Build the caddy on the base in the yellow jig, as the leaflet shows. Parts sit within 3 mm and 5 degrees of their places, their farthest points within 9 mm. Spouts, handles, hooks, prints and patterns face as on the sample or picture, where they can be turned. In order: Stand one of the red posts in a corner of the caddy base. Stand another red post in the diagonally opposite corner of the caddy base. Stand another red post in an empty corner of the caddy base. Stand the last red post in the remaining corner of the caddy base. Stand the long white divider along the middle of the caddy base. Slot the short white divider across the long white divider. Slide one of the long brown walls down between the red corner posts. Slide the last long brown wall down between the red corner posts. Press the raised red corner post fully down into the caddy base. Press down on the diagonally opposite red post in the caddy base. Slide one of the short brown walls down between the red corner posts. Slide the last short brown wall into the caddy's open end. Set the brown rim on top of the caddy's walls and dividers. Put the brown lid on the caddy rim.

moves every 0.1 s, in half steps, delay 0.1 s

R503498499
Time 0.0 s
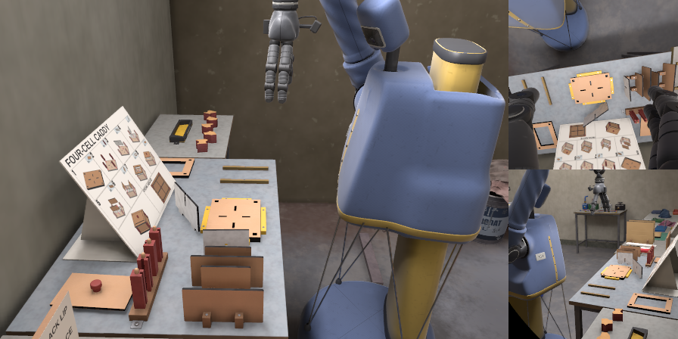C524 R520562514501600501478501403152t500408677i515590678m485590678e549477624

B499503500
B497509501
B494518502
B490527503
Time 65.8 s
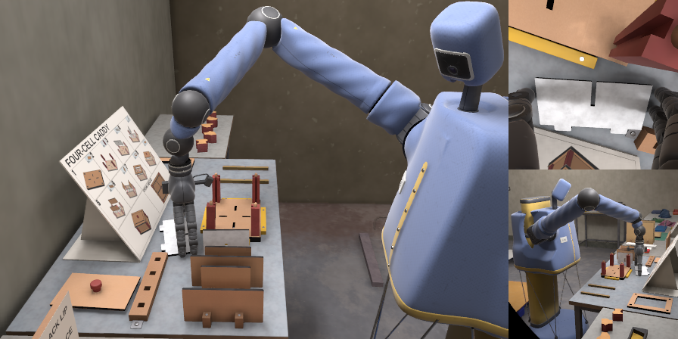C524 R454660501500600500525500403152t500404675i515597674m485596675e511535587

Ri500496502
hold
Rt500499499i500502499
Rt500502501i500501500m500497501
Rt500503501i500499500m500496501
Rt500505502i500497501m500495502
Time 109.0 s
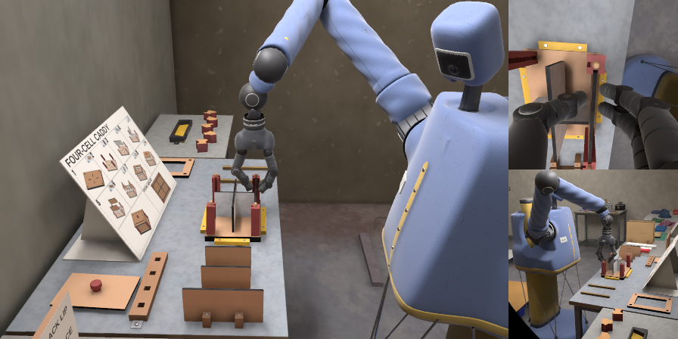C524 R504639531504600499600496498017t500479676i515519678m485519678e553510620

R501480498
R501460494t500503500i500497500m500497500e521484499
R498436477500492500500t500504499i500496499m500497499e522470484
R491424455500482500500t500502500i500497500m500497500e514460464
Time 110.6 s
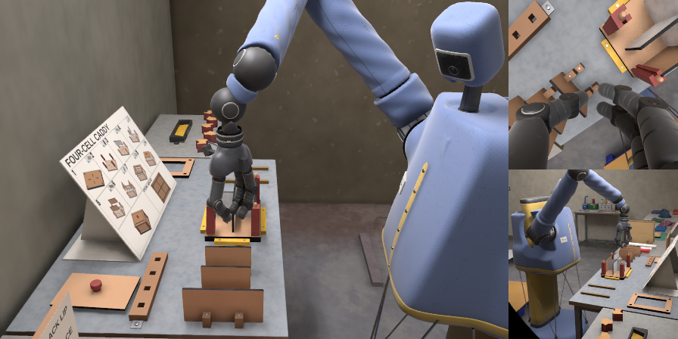C524 R489629470502600502564497576012t500482677i515516678m485516678e534497565

R476508396497458501500
R476508396499458502500
R476508396498458504500
R476508396496458503500e490512405
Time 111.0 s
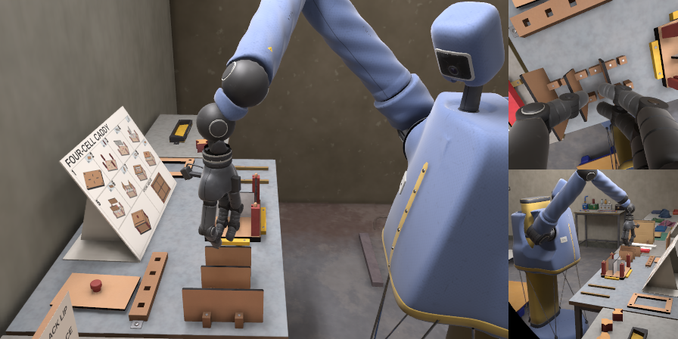C524 R484631448501600502538498593012t500482677i515516678m485516678e529498543

R476508396497458501500
R478508402497460501500
R483506422496468503500
R489502452498478504500
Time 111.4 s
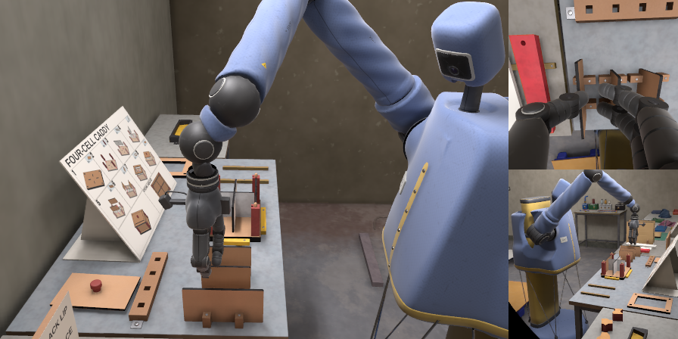C524 R479633426501600501508499600012t500482677i515516678m485516678e528500521

R496498478
hold
hold
hold
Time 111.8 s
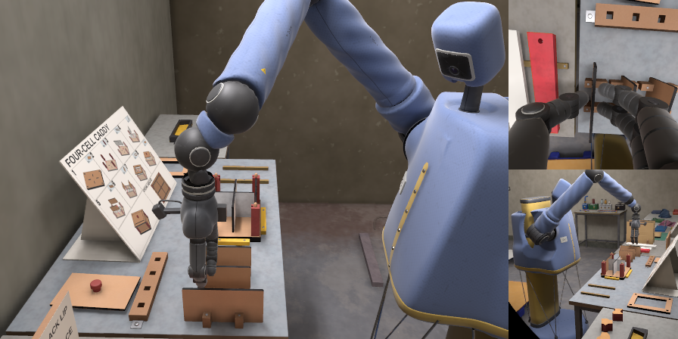C524 R478633422500600501501499600012t500482677i515516678m485516678e528501515

hold
hold
hold
R502498501
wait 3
R503510499
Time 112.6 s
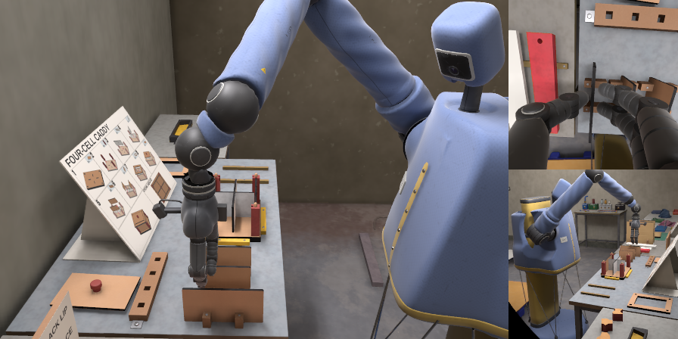C524 R478634422500600500502500600012t500482677i515516678m485516678e528501516

R503524499
R501534498
R501534498
R501532498
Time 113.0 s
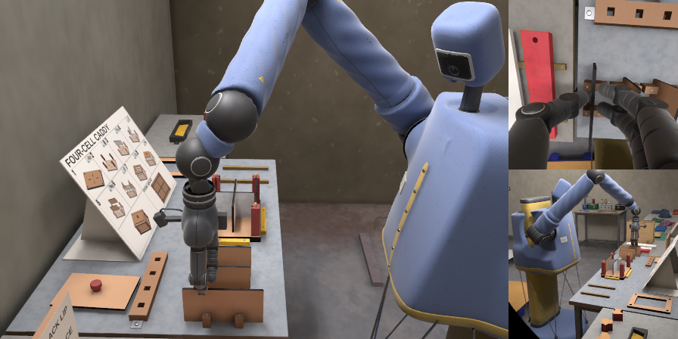C524 R478639422500600500502500600012t500482677i515516678m485516678e526504515

R502526501t500505500i500496500m500497500
R502516501i500495500m500496500
R503508499t500505500
Rt500505500i500495500m500496500
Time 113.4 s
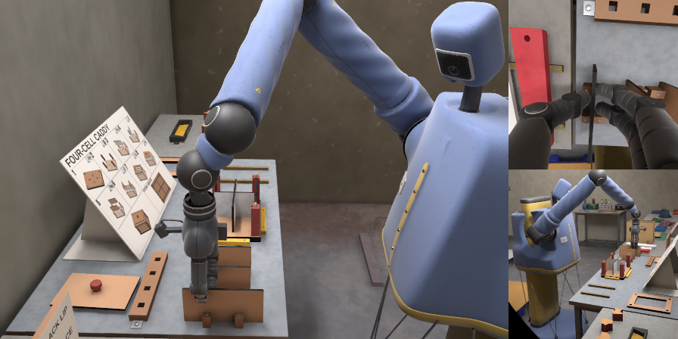C524 R478644422500600500502500600005t500486677i515513678m485514678e524507514

R501500498t500501500i500499500m500496500
Rt500501499m500501500
Rt500511495i500492496m500494497
Rt500521490i500485493m500487494
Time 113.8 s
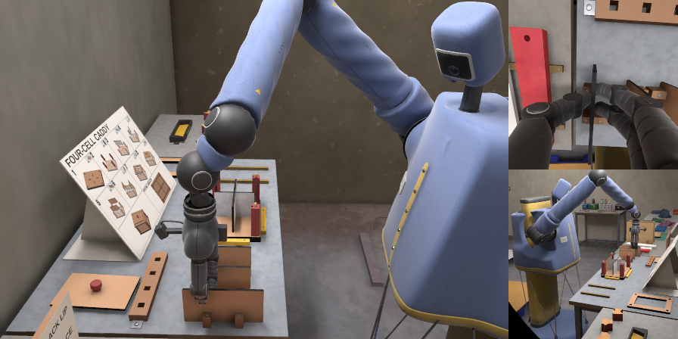C524 R478645422500600500502500600003t500486677i515512678m485513678e523507514

Rt500526486i500479490m500480491
R503494499
R503480499
R503460499
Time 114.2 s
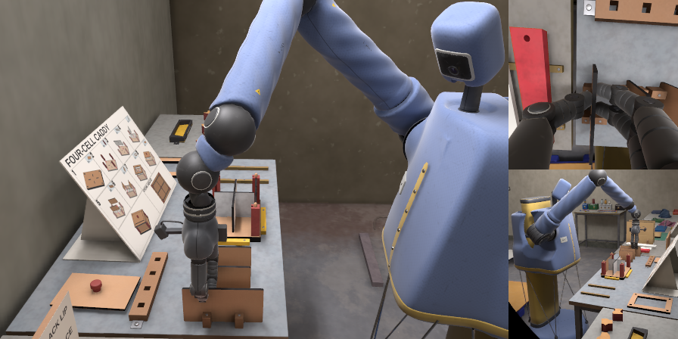C524 R478644422500600500502500600000t500489676i515511678m485512677e523507514

R502430501e529468508
R502406505e540456514
R502398523500510500500e538456531
R501408547501520498500e531462549
